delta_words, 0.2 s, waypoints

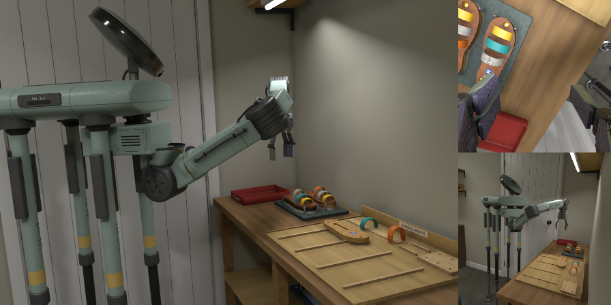R 176 222 1381, -1 100 -1, -73 -1 -69, 80. Base. Camera 1259, -1 15 99, 100 6 0

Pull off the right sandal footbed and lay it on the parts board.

R right 28 down 30 away 22 tipaway 1 cw 9 B500500500
